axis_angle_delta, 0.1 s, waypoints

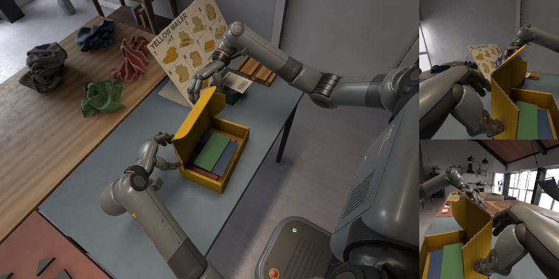R 599 -126 167, -34 58 -74, 55 76 34, 60, tips 17 8 124, 27 85 125, 6 85 125, -16 85 121. L 580 90 161, -22 -63 -74, -70 63 -33, 60, tips 16 -8 124, 27 -85 125, 6 -85 125, -16 -85 121. Base. Camera 230 311 794, 37 -41 -83, -83 -55 -10

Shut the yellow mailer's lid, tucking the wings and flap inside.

right position: -4.6 1.2 -1.7; rotation: 0.36 -0.89 0.28 2.5; gripper: 6.1; thumb: 0.1 0.0 0.0; index: 0.0 0.1 0.0; middle: 0.0 0.0 0.0; ring: 0.0 0.0 0.0
left position: -3.8 -2.1 -1.5; rotation: 0.59 0.05 -0.81 1.7; gripper: 6.0; thumb: 0.0 -0.1 0.0; index: 0.0 0.0 0.0; middle: 0.0 0.0 0.0; ring: 0.0 0.0 0.0
base: 0.0 0.0 0.0
